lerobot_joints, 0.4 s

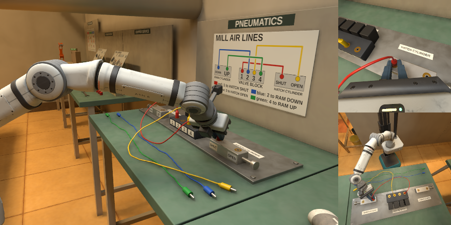R joints 43 54 48 46 56 -75, 739 -458 65, 71 15 -69, 21 -98 0, 14. Torso joints 343. Camera 101 -917 362, 65 71 -27, 74 -67 1
{"j1.pos": 43.3, "j2.pos": 54.4, "j3.pos": 48.4, "j4.pos": 45.6, "j5.pos": 56.3, "j6.pos": -74.8, "grip.pos": 12, "t1.pos": 342.6}

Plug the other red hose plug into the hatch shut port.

{"j1.pos": 43.4, "j2.pos": 54.5, "j3.pos": 48.4, "j4.pos": 45.6, "j5.pos": 56.3, "j6.pos": -74.9, "grip.pos": 26, "t1.pos": 342.8}
